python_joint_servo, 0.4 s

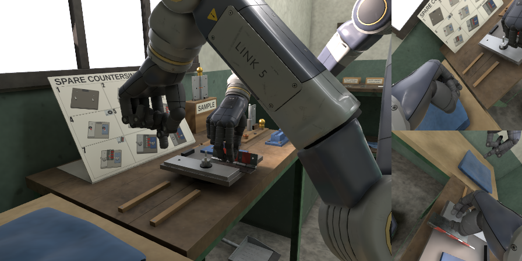R joints 34 47 -81 103 61 -67 -17, 394 32 77, 0 5 -100, 23 97 5, 12, tips 15 33 125, 24 60 125, 6 60 126, -10 41 65, -22 39 60. L joints 58 38 -43 114 51 -102 -13, 444 259 172, 0 -1 -100, -88 47 0, 0, tips 21 -44 80, 17 -47 124, 6 -43 74, -10 -40 67, -22 -39 60. Torso joints 592. Base. Camera 235 624 296, 37 -89 -25, -93 -38 -4
right.servo_j([0.594, 0.828, -1.422, 1.803, 1.060, -1.165, -0.301])
right.gripper.move(0.012)
right.move_thumb(0.015, 0.033, 0.125)
right.move_index(0.024, 0.060, 0.125)
right.move_middle(0.006, 0.060, 0.126)
right.move_ring(-0.010, 0.041, 0.065)
right.move_little(-0.022, 0.039, 0.060)
left.servo_j([1.013, 0.670, -0.743, 1.992, 0.886, -1.777, -0.233])
left.gripper.move(0.000)
left.move_thumb(0.021, -0.044, 0.080)
left.move_index(0.017, -0.047, 0.124)
left.move_middle(0.006, -0.043, 0.074)
left.move_ring(-0.010, -0.040, 0.067)
left.move_little(-0.022, -0.039, 0.060)
torso.move(0.592)
base.move(0.000, 0.000, 0.000)

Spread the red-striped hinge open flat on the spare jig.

right.servo_j([0.610, 0.823, -1.429, 1.813, 1.059, -1.168, -0.305])
right.gripper.move(0.011)
right.move_thumb(0.015, 0.034, 0.124)
right.move_middle(0.006, 0.061, 0.126)
right.move_ring(-0.010, 0.041, 0.066)
right.move_little(-0.021, 0.039, 0.060)
left.servo_j([1.013, 0.667, -0.745, 1.996, 0.883, -1.777, -0.231])
left.move_index(0.017, -0.048, 0.125)
